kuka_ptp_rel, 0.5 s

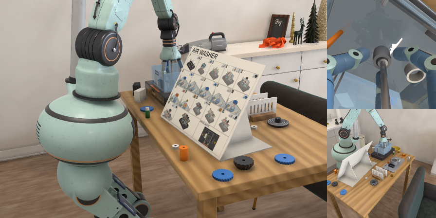R joints -40 24 117 -14 33 138, 317 270 85, 2 -2 -100, 4 -100 2, 35, tips 0 -26 146, 23 13 146, -21 13 146. Torso joints 259. Base. Camera -190 -1205 496, 28 90 -34, 95 -31 -4

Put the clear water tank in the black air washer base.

PTP_REL {A1 -0.28, A2 -2.60, A3 -0.37, A4 0.81, A5 2.95, A6 -1.28}
GRIP(40.8)
SET_index({index_x -0.9, index_y -0.6, index_z 0.4})
